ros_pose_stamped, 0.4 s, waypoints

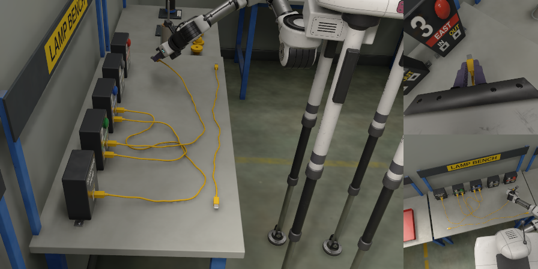R 766 -218 83, 63 -32 -71, -46 -89 0, 15. Base. Camera 406 1341 899, 8 -80 -60, -99 -14 6
pose: {position: {x: 0.7656, y: -0.2183, z: 0.0828}, orientation: {x: 0.898, y: -0.217, z: 0.373, w: 0.088}}
gripper: {position: 0.0148}
base: {forward: 0.0000, left: 0.0000, turn_left: 0.000}

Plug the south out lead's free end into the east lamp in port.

pose: {position: {x: 0.7953, y: -0.2140, z: 0.0628}, orientation: {x: 0.923, y: -0.010, z: 0.384, w: 0.003}}
gripper: {position: 0.0000}
base: {forward: 0.0001, left: 0.0001, turn_left: 0.000}
